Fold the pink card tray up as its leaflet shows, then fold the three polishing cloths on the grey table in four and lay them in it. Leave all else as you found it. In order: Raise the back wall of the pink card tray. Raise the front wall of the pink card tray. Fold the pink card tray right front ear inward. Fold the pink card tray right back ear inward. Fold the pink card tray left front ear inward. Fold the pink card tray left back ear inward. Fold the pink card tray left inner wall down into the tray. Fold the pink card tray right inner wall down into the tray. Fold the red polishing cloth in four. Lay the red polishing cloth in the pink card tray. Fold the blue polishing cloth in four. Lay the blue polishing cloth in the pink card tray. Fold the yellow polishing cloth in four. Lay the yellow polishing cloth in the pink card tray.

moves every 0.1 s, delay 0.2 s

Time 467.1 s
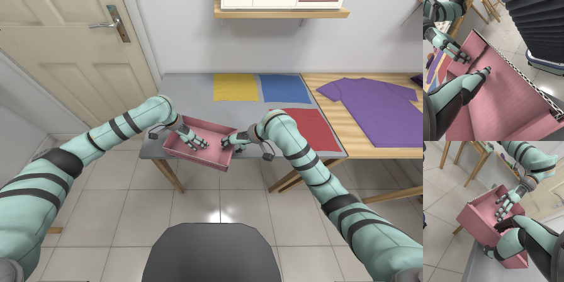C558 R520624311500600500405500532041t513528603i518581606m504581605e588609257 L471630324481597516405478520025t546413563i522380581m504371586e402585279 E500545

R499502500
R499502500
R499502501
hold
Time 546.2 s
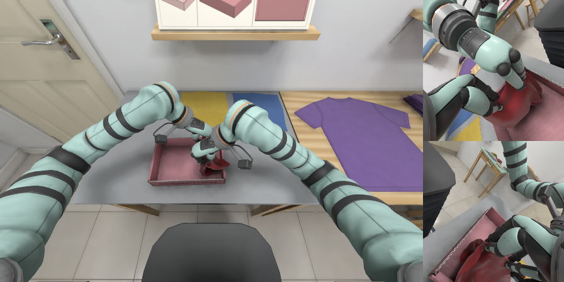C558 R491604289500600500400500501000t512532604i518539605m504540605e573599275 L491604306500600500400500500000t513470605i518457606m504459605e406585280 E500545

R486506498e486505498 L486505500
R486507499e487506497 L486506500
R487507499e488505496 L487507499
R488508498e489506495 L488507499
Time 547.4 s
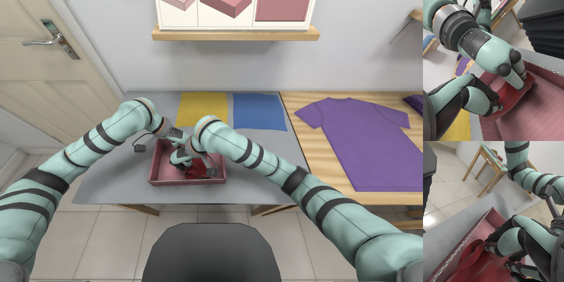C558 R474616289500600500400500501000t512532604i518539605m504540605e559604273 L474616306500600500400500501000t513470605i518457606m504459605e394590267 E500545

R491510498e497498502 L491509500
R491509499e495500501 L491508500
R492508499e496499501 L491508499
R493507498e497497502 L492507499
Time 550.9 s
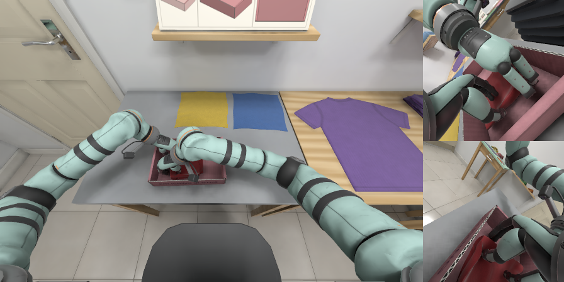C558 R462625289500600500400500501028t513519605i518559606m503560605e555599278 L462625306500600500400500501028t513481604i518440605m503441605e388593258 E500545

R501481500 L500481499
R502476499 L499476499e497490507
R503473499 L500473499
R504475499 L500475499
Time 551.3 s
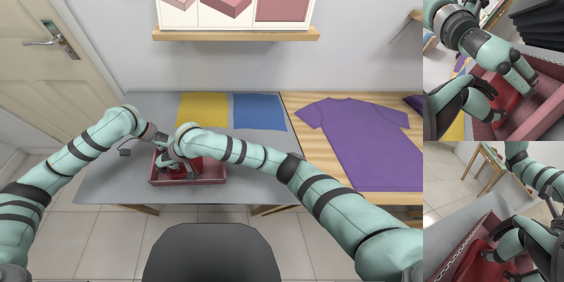C558 R462620290500600500400500501028t513519605i518559606m503560605e554596280 L461620306500600500400500501028t513481604i518440605m503441605e387590260 E500545

R506479500500503500500 L499479500500497500500
R509485501500509500500 L498485501500491500500
R515489503500513500500 L497488503500487500500
R521490506500515500500 L495490505500485500500
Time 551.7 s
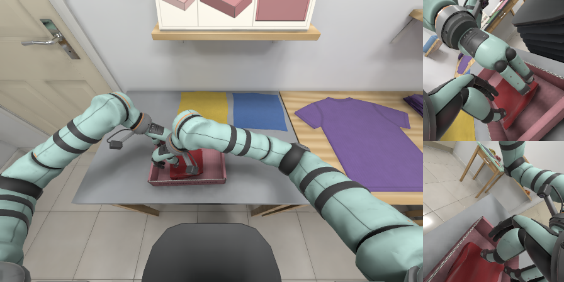C558 R463610290500600500400500503028t513519605i518559606m503560605e555590284 L461610306500600500400500499028t513481604i518440605m503441605e385584262 E500545

R528491509500515500500e522499499 L494491507500484500500
R532492512500515500500e526500497 L493492509500484500500
R535493514500516500500e529498497 L493493510500485500500
R536494516500516499500e530496497 L494494511500485500500
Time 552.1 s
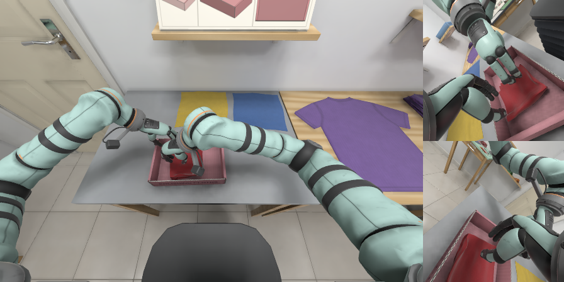C558 R472606292500600500403500524028t513519605i518559606m503560605e563589285 L458606309500600500403500477028t513481604i518440605m503441605e382581261 E500545

R534495516500516499500 L495495511501484500500
R531496517500516500500 L497495511501484500500
R528497518500515500500 L500497511500484500500e504502504
R524498518500515499500 L502498511500484500500e506504506
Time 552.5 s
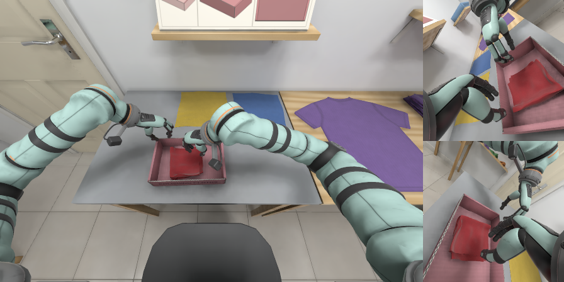C558 R487603299500600500412500547028t513519605i518559606m503560605e576588283 L455604314500600500411500454028t513481604i518440605m503441605e380579260 E500545

R521500519500516499500 L503499511501485501500
R521500520500516500500 L503499511501485501500
R520500521500516500500 L503500512500484500500
R519501522500516500500 L504501514500484500500
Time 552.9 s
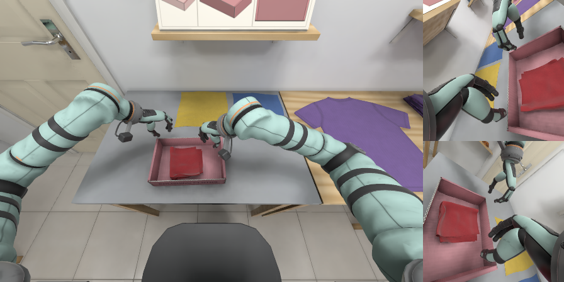C558 R498603308500600500425500567028t513519605i518559606m503560605e583586282 L455603319500600500424500435028t513481604i518440605m503441605e381579262 E500545

R519502523501515500500 L504501515501485500500
R518502524501515500500 L504502515501485500500
R516502523500514499500 L504503514500486500500
R513502521500512499500e498502499 L504502513500487500500
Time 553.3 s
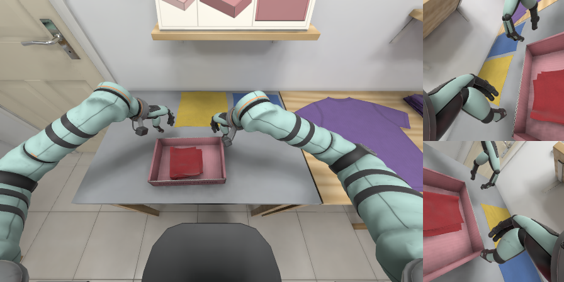C558 R507605319499600500446500584028t513519605i518559606m503560605e588585280 L457605327500600500445500417028t513481604i518440605m503441605e386580267 E500545

R510502517501510500500 L503502511501490500500
R508502513501509500500 L503501508501492501500
R505501509501506500500 L502501505501494501500
R503500506501504500500 L501500503500496500500
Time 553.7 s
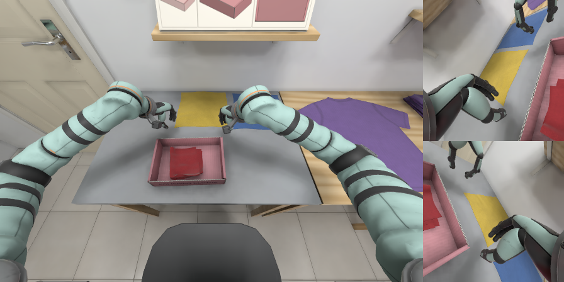C558 R512606328500600500460500592028t513519605i518559606m503560605e587585280 L458606332501600500459500409028t513481604i518440605m503441605e389581270 E500545

R502500503 L501499502
hold
R500498499500500500500 L500498499501500500500
hold
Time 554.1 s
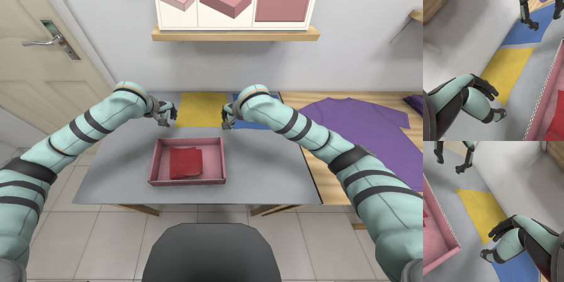C558 R514607331500600500466500594028t513519605i518559606m503560605e587586280 L459607334500600499465499406028t513481604i518440605m503441605e391582271 E500545

hold
hold
hold
B500493500
B499480500
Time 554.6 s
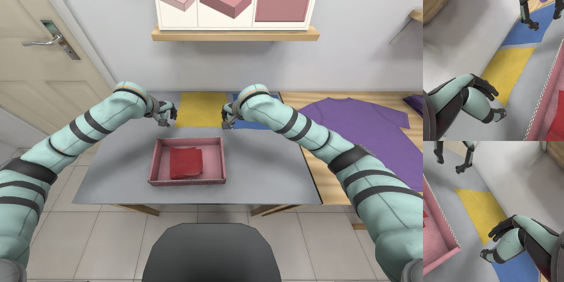C558 R514607331500600500466500594028t513519605i518559606m503560605e587585280 L459607334500600500465500406028t513481604i518440605m503441605e391582271 E500545

B498467500
B497456500
B497447501
B497441501
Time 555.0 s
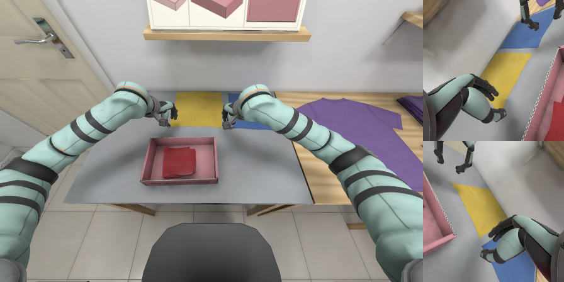C558 R515607331500600500466500594028t513519605i518559606m503560605e587585280 L460607334501600500465500406028t513481604i518440605m503441605e391582271 E500545

B496440500
B496442500
B497447500
B497456500
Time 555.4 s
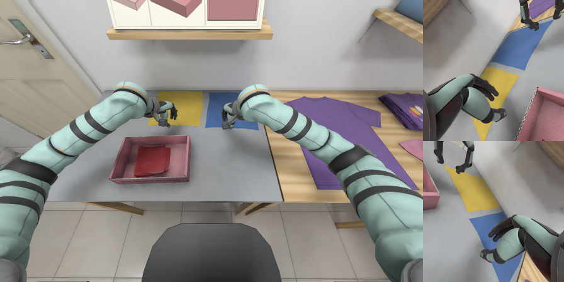C558 R514607331500600500466500594028t513519605i518559606m503560605e583585280 L458607334500600500465500406028t513481604i518440605m503441605e387582271 E500545

B498468500
B499481500
hold
hold
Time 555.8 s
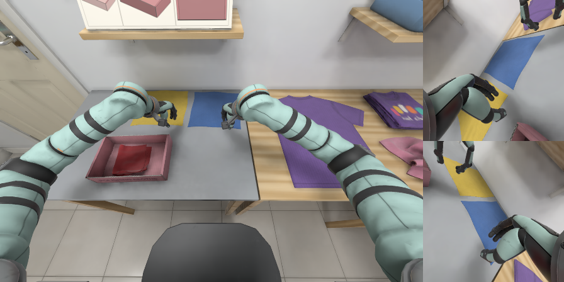C558 R513607331499600500466500594028t513519605i518559606m503560605e583585281 L458607334499600500465500406028t513481604i518440605m503441605e388582271 E500545

hold
hold
hold
R503499502500501500500t500496500i500504500m500504500 L504499502t500505500i500495500m500495500
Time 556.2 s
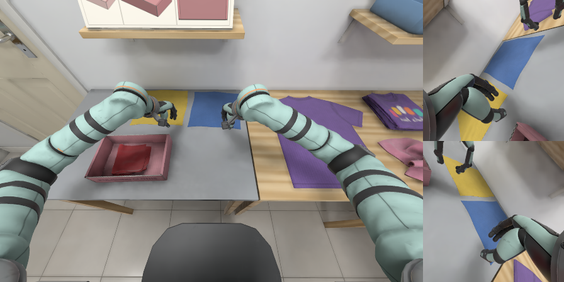C558 R514607331500600500466500594028t513519605i518559606m503560605e588585280 L459607334500600500465500406028t513481604i518440605m503441605e392582271 E500545

R504500506500502500500t500494500i500506500m500506500 L505500506500499500500t500506500i500494500m500494500
R506503513500503500500 L508502512500497500500
R509505519500505500500 L512504518500496500500
R512506524500507500500 L515506524500496500500
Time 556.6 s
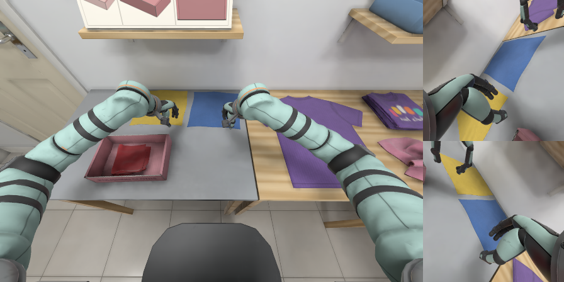C558 R515608334500600500468500595036t513515605i518564606m503564605e587585280 L460608337500600500466500406037t513485604i518436606m503436605e392582272 E500545

R514507527501508500500 L517507527501495500500
R513508528501509500500 L517507527501495500500
R511508527501509500500 L516507526501495500500
R510508525501508500500 L514508525501494500500
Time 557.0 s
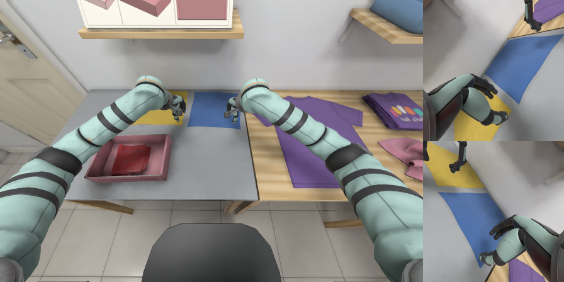C558 R520611345500600499479501598040t513513605i518565606m503566605e585585281 L467611347500600499473499404040t513487604i518434606m503435605e402583279 E500545

R510508524501508500500 L513509524501494501500
R508509524501508500500 L511508524501495501500
R507510524501507500500 L510509524501495500500
R507510524501506500500 L509510524501496500500
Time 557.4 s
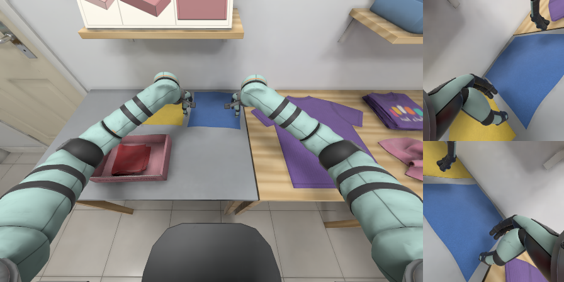C558 R524616356500600499491501600040t513513605i518565606m503566605e582585283 L473616359500600499481499402040t513487604i518434606m503435605e414584285 E500545

R507510523501505500500 L509510524501496500500
R506509521501505500500 L508510522502496500500
R505509518501505500500 L507510519502496500500
R503509514501505500500 L505510514501496500500
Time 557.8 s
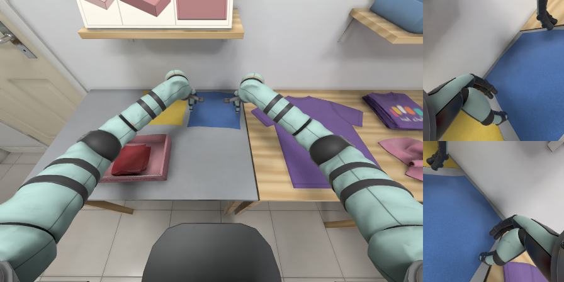C558 R528621367500600499500501600040t513513605i518565606m503566605e576583285 L477621370500600499487499401040t513487604i518434606m503435605e425581289 E500545

R502509509501504500500 L504509510501496500500
R500508505 L502508506
R499507502501501500500 L500507503
R499506500 L500507500
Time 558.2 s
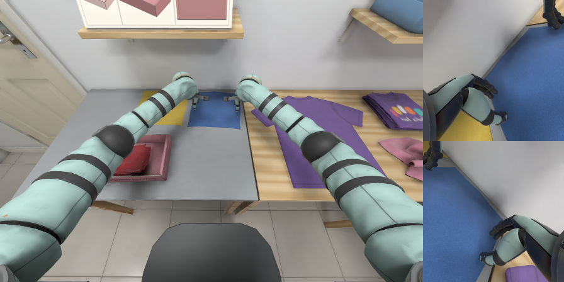C558 R529626373499600500506501600040t513513605i518565606m503566605e570582287 L479626376500600500493500400040t513487604i518434606m503435605e435579291 E500545

R499505499 L500505499
R500503499 L500503498
R500502499 L499502498
L499501498
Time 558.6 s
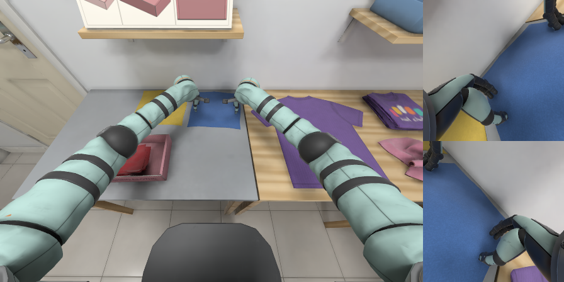C558 R529630374499600500507500600040t513513605i518565606m503566605e568583287 L479629377500600500493500400040t513487604i518434606m503435605e437580291 E500545

R500501498
L500501499
hold
hold
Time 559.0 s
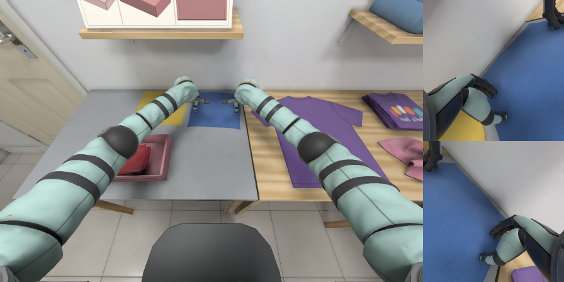C558 R529630374499600501507500600040t513513604i518565605m503566605e568583288 L479630378500600501493501400040t513487604i518434605m503435605e437580291 E500545

Rt500503500i500497500m500497500 Lt500497500i499503500m500502500
Rt500506500i500495500m500495500 Lt500495500i500505500m500504500
Ri500495500 Li500505500m500504500
Rt500505500i500494500m500495500 Lt500495500i500505500m500504500
Rt500505500i500494500m500495500 Li500505500m500504500
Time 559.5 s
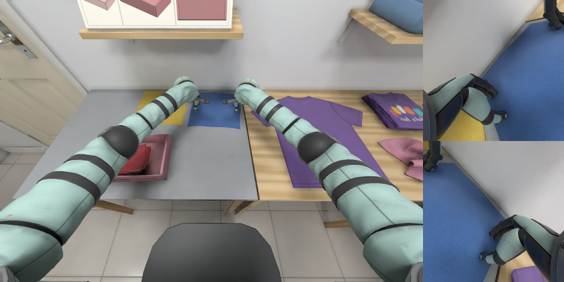C558 R529630375499600500507500600034t512516605i518563606m503563605e568583288 L479630378500600501493501400035t512484604i518437605m503437605e438580291 E500545

Ri500494500 Lt500496500i500505500m500504500
Rt500504500i500494500m500495500 Lt500496500i500505500m500504500
Rt500505500i500494500m500495500 Lt500496500i500505500m500504500
Rt500505500i500494500 Lt500496500i500506500m500504500
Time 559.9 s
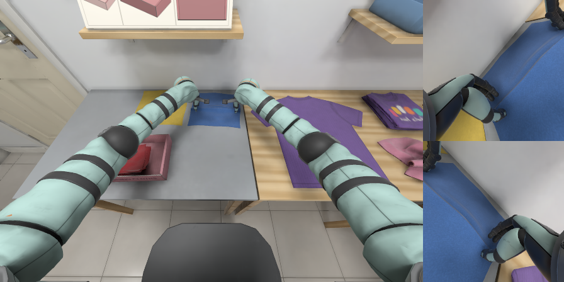C558 R529630375499600500507500600024t512520605i518556606m503557605e568583288 L479630378500600501493501400026t512481604i518442605m503442605e438580292 E500545

Rt500505500i500494500m500495500 Lt500496500i500506500m500504500
Rt500505500i500494500m500495500 Lt500496500i500506500m500504500
Rt500505500i500494500m500495500 Lt500496500i500506500m500504500
Rt500506499i500493499m500495500 Lt500496500i500506500m500504500
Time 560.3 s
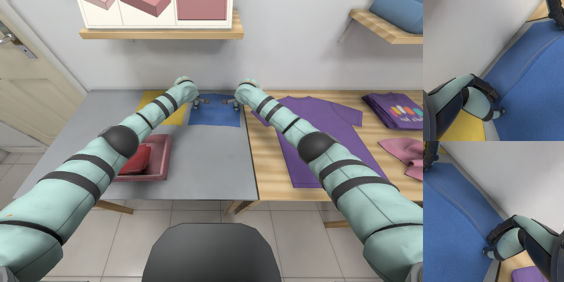C558 R529630375499600500507500600013t512525605i518549606m503551605e568583288 L479630378500600501493501400016t513477604i518448606m503447605e438580292 E500545

Rt500506500i500493499m500495500 Lt500495500i500506500m500504500
Rt500506500i500494499m500496501 Lt500495500i500506499m500504500
Rt500501499i500494498m500496500 Lt500495500i500507498m500504500
Rm500495500 Lt500494500i500507498m500504500
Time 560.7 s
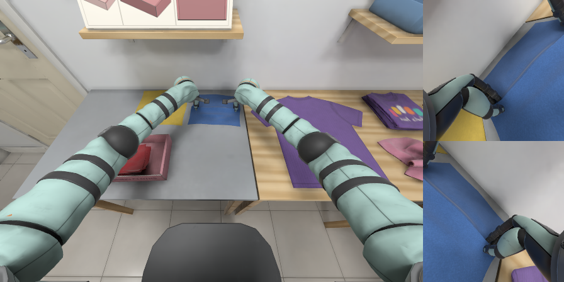C558 R529630375499600500507500600003t512529605i518543606m503545605e568583288 L479630378500600501493501400007t513473605i518454606m503452605e438580292 E500545

Rt500501499m500495500 Lt500493499m500505500
Rt500503499i499500500m500499500 Lt500498499i499500500m500505500
Rt502520493i498491496m501497497 Lm500505500
Rt504534483i497481489m501492494 Lt500495499i499501500m500502500
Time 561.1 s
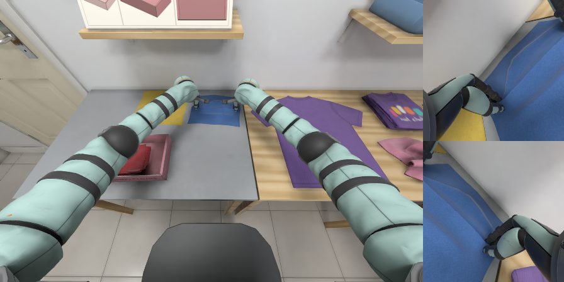C558 R529630375499600500507500600001t512527605i519540605m503540605e568583288 L479629378500600500493500400002t513472606i519458606m503456606e438580292 E500545

Rt507542473i496473482m501487491 Lt501479493i499513495m501504497
Ri496474483 Lt504464482i498523488m501509494
Lt506457472i496528482m501513491
Lt506458471m501514491
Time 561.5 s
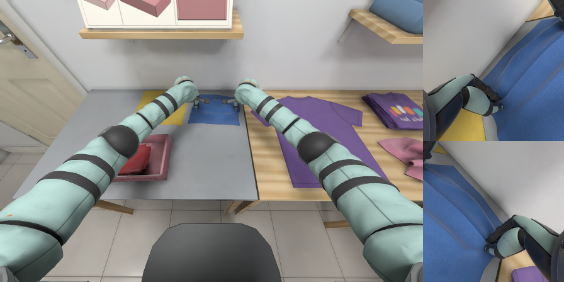C558 R529630375499600500507500600000t512531604i518540605m504540604e568583288 L479630378500600500493500400000t514468605i520458605m504459605e438580292 E500545

Rt507540474i496473482 Li496529481
Lt507460472i496530481
Rm501487492
hold
Ri496472482
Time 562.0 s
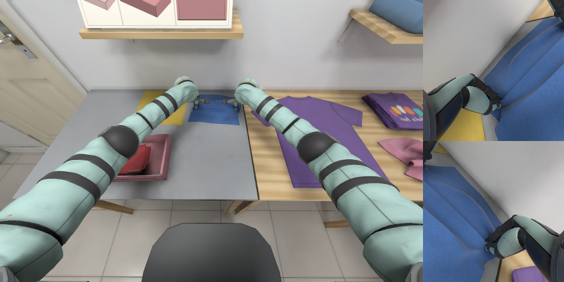C558 R528630374499600500507500600000t512532604i518541605m504540604e568583288 L480630378500600500493500400000t512465604i518458606m503460604e438580292 E500545

hold
hold
Rt507540473i496472481m501486492
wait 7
L499500499
R501500499
R501499499 L499498498
R501498499 L499496498
R501495498 L499494498501500500500
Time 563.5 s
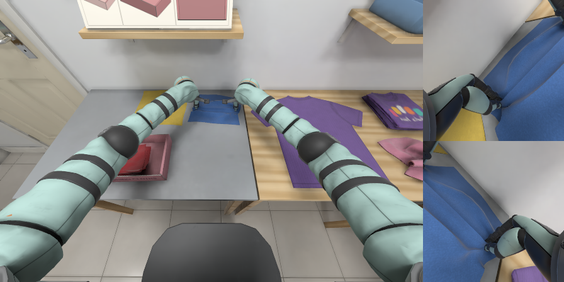C558 R528630374499600500507500600000t512532604i518540605m504540604e568583288 L479630378500600500493500400000t512465604i518458606m503460604e438580291 E500545

R501493497501500499500t507541473 L499492497
R501490496 L499490496501500500500
R501488496501500500500 L500488496
R501487495502500500500 L500486494502500500500
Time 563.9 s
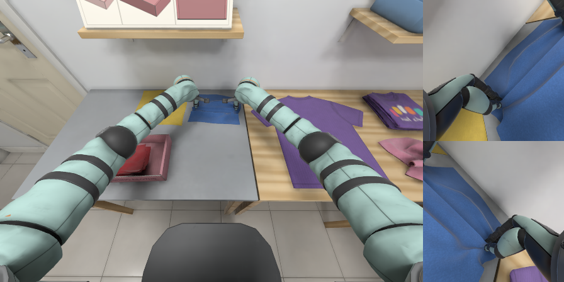C558 R529628374500600501507499600000t512532604i518540605m504540604e569583287 L479628377500600501493501400000t512465604i518458606m503460604e436580291 E500545

R501486493503500500500 L499485493503500500500
R500484490504500500500m501486491 L498483490504499500500
R500482488504500500500 L499482486504499500500
R500481485504499499500e513499497 L499481483504500500500
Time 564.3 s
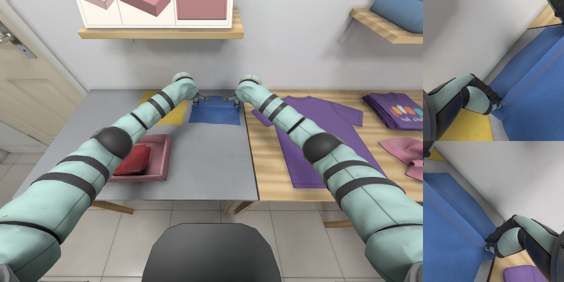C558 R529623372500600504507496600000t512532604i518541605m504540605e572583286 L479623375500600504493504400000t512465604i518458606m503460604e432581290 E500545

R499481483504499499500 L499481482504500499500
R500481482504500500500 L498481481504500499500e484502496
R500482481504500500500 L498483480504499500500
R499483479 L499483478
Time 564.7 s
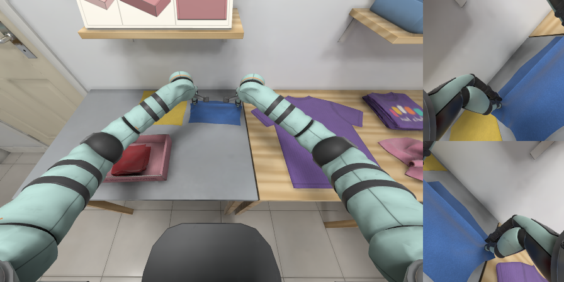C558 R528616367500599510506490599000t512532604i518541605m504540605e578584284 L479615369501599511494511401000t512465604i518458606m503460604e425583288 E500545

R500483478500499500500 L499483476
R500484475 L499484474
R499484472500499499500 L498485472499499500500
R499484470500499499500 L498485469
